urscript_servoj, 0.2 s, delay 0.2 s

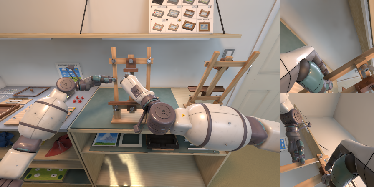R joints 100 41 -81 129 -29 -58 53, 734 42 1167, 98 7 -21, 11 64 76, 4, tips 22 40 153, 24 76 155, 9 54 93. L joints 70 33 -16 90 92 -54 61, 869 160 1122, 0 -100 0, -96 0 26, 1, tips 22 -43 153, 24 -73 155, 9 -56 78. Torso joints 416. Base. Head 0 30. Camera 234 0 1393, 87 0 -50, 0 -100 0
servoj([1.7497, 0.7209, -1.4083, 2.2485, -0.5045, -1.0063, 0.9243]) # right
rq_move(246) # right
set_thumb([0.022, 0.040, 0.153]) # right
set_index([0.024, 0.076, 0.155]) # right
set_middle([0.009, 0.054, 0.093]) # right
servoj([1.2136, 0.5782, -0.2814, 1.5687, 1.6008, -0.9472, 1.0625]) # left
rq_move(253) # left
set_thumb([0.022, -0.043, 0.153]) # left
set_index([0.024, -0.073, 0.155]) # left
set_middle([0.009, -0.056, 0.078]) # left
set_torso([0.416])
set_base([0.000, 0.000, 0.0000])
set_head([0.0010, 0.5248])

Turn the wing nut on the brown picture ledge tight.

servoj([1.8821, 0.7780, -1.5266, 2.2641, -0.3616, -0.8638, 0.7043]) # right
set_thumb([0.021, 0.040, 0.153]) # right
set_index([0.023, 0.075, 0.155]) # right
servoj([1.2144, 0.5786, -0.2812, 1.5699, 1.6008, -0.9475, 1.0629]) # left
rq_move(255) # left
set_thumb([0.025, -0.065, 0.145]) # left
set_index([0.028, -0.049, 0.145]) # left
set_base([0.000, 0.000, -0.0001])
